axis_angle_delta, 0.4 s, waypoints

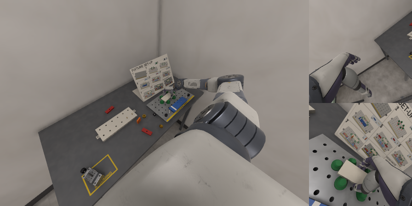R 481 -602 43, 0 0 -100, 100 0 0, 49, tips 15 14 124, 24 78 125, 6 78 125, -10 43 56, -22 41 51. L 332 511 484, 0 0 -100, -100 0 0, 96, tips 15 12 123, 21 -106 124, 4 -106 125, -13 -107 122, -28 -104 102. Base. Head -45 50. Camera 105 -54 721, 45 -45 -77, -71 -71 0

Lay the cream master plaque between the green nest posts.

right position: 0.0 0.0 -0.2; rotation: 0.98 -0.17 -0.09 0.3; gripper: 5.6; thumb: 0.0 -0.5 0.0; index: 0.0 0.4 0.0; middle: 0.0 0.5 0.0; ring: 0.0 0.0 0.0; little: 0.1 -0.1 0.1
base: 0.0 0.0 0.0
head: 0.1 0.0
